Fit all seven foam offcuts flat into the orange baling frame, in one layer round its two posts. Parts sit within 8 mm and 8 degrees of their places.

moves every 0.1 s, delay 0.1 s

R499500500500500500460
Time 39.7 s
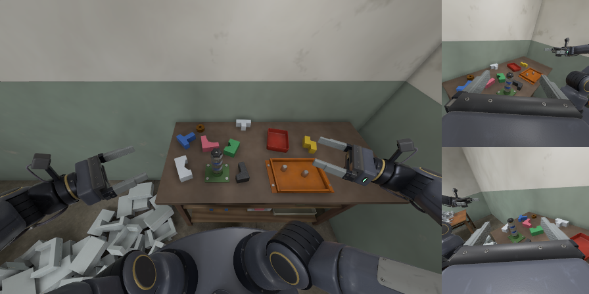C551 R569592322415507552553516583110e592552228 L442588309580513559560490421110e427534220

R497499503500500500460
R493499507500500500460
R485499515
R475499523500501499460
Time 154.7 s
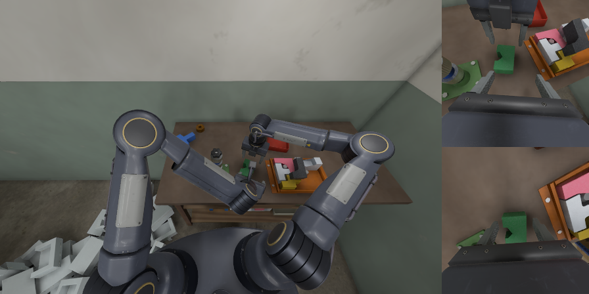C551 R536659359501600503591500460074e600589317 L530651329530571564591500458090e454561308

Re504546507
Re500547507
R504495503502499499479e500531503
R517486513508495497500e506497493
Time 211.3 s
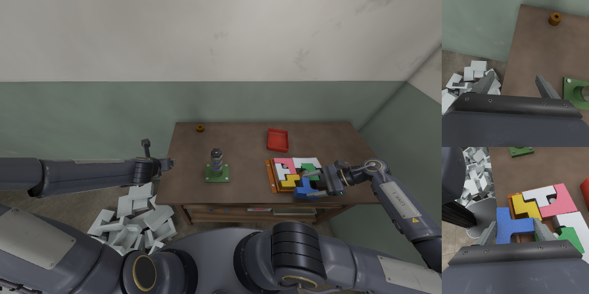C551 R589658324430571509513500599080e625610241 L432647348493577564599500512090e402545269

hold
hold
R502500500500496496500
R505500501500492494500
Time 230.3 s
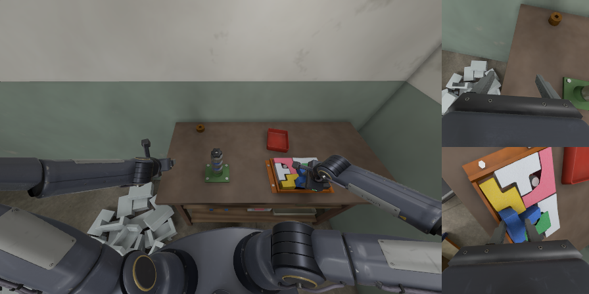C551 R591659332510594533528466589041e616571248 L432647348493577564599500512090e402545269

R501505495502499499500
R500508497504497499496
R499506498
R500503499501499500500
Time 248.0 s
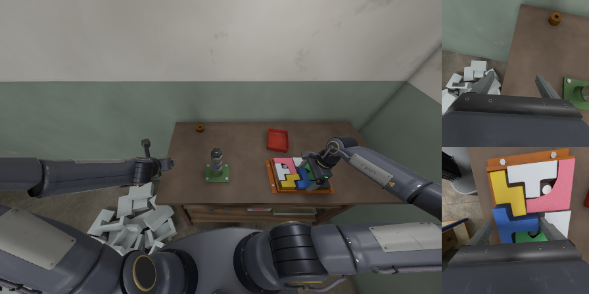C551 R593661335487599500501500600104e621579263 L432647348493577564599500512090e402545269

R499486497500500491500
hold
hold
hold
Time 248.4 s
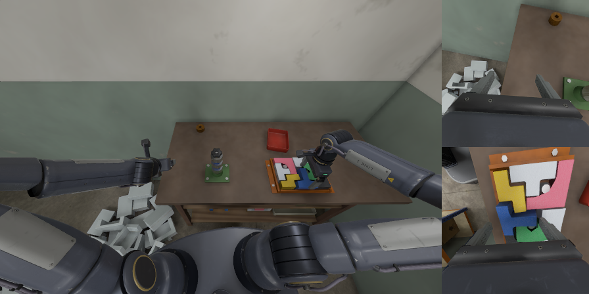C551 R593655334500600500500500600104e617572264 L432647347493577564599500512090e402545269

hold
R499499499
R498499499500504500477
R497499499500511500500
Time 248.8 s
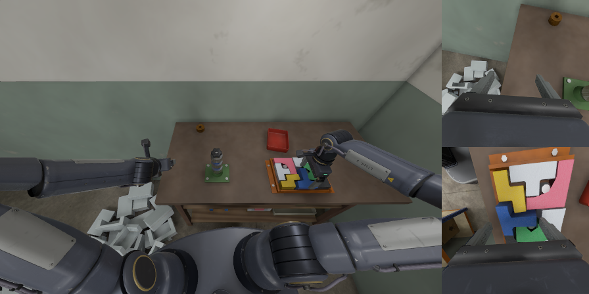C551 R592655334500600500501500600104e617573264 L432647347493577564599500512090e402545269

R497499499501517501460
R497500498501519501460
R498500497500519500460
R497500498500520500470
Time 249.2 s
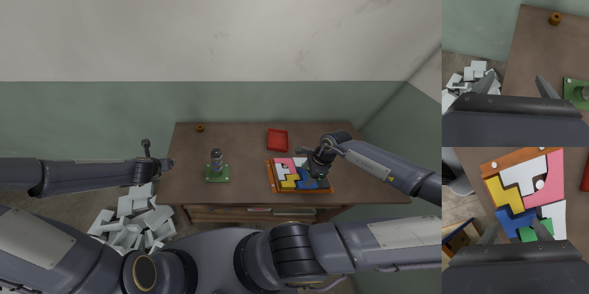C551 R591656334499600500524500597067e616570264 L432647347493577564599500512090e402545269

R497501498500519500500
R498501498500518500500
R499502498500513500500
R499505498
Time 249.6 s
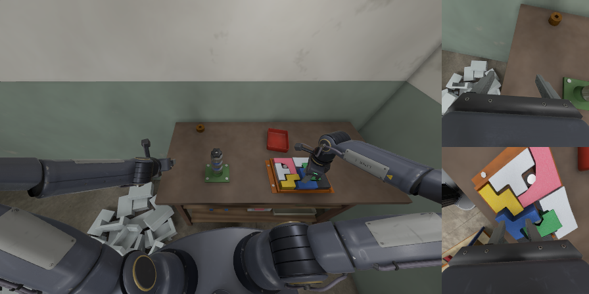C551 R591656334500600500549500587044e614567265 L432647347493577564599500512090e402545269

R499508499
R499510500
R498511500
R498510500
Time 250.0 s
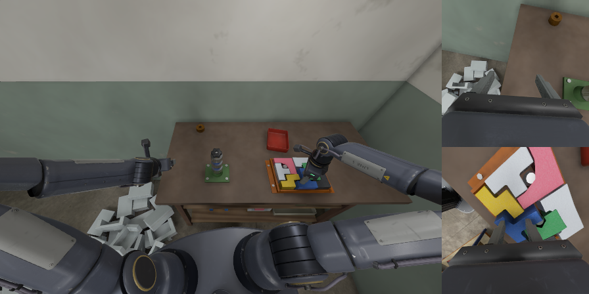C551 R591660334499600500551500586044e615568266 L432647347493577564599500512090e402545269

R498510500
R499510500e505509504
R500507499e504507502
R501505497e502504500
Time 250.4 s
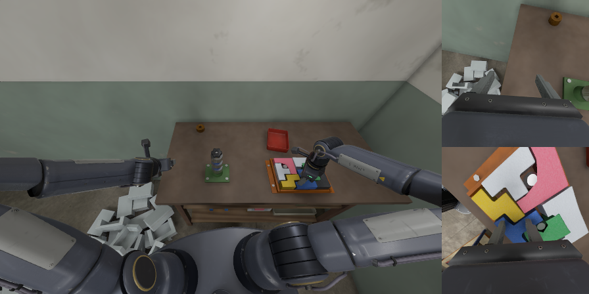C551 R590664334499600500551500586044e616571268 L432647347493577564599500512090e402545269

R501504497e501502500
R500503498e501503502
R500503499
hold
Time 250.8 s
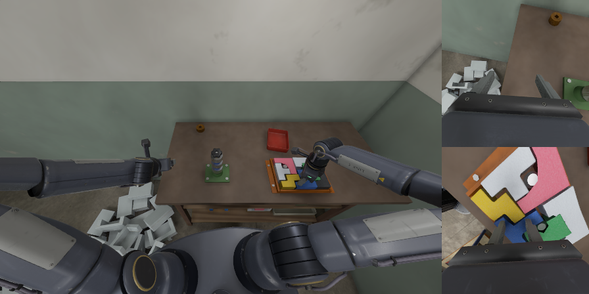C551 R590664334499600500551500586044e617572268 L433647348493577564599500512090e402545269

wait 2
R501502498500501499500
R501501498
R501499498
R501497498
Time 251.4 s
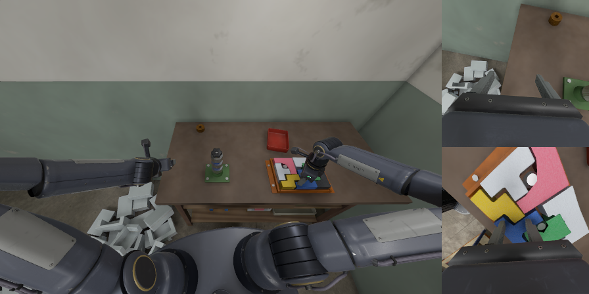C551 R590664334500600500552500586044e616572269 L433647348493577564599500512090e402545269

R501494498
R501489498
R501484500
R501481504500500500490
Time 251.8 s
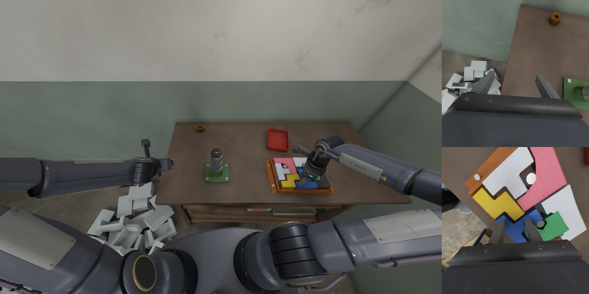C551 R590661334500600500552500586044e615570267 L432647347493577564599500512090e402545269

R502483514499497500500
R504486525500494500479
R505493534500492500500
R506497539500491500478
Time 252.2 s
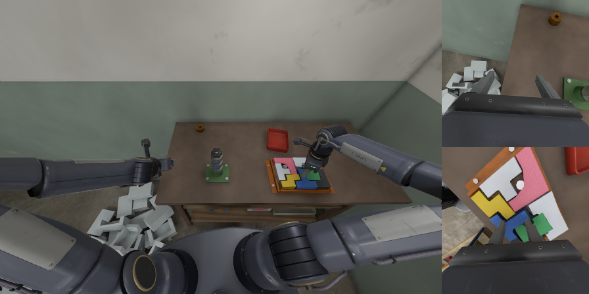C551 R592655342500600500547500588035e615569270 L432647347493577564599500512090e402545269

R505501537500490500500
R503503529500491499500
R501503518501494499500
R500502508
